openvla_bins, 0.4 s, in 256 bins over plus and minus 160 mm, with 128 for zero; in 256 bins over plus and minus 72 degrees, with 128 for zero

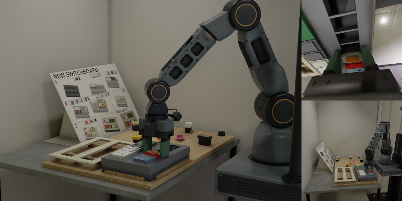R 16 155 1542, -1 98 18, 86 10 -49, 48. Base. Camera 504, 1 -98 -18

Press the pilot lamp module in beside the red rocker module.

128 116 126 128 128 128 104 128 128 128
